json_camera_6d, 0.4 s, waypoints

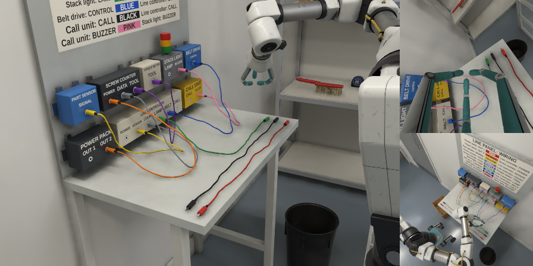R 190 -182 1374, 4 29 96, 1 96 -29, 17, tips 0 -15 200, 13 7 199, -13 7 199. Base. Camera 584, -4 -91 -41
{"arm": {"position": [0.190, -0.182, 1.374], "rotation": [0.999, -0.024, -0.031, 0.014, 0.956, -0.292], "gripper": 0.017, "thumb": [0.000, -0.015, 0.200], "index": [0.013, 0.007, 0.199], "middle": [-0.013, 0.007, 0.199]}, "base": [0.000, 0.000, 0.000]}

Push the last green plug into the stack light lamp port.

{"arm": {"position": [0.228, -0.147, 1.431], "rotation": [0.927, 0.124, -0.354, -0.221, 0.943, -0.248], "gripper": 0.017, "thumb": [0.000, -0.016, 0.200], "index": [0.013, 0.008, 0.200], "middle": [-0.014, 0.008, 0.199]}, "base": [0.000, 0.000, 0.000]}
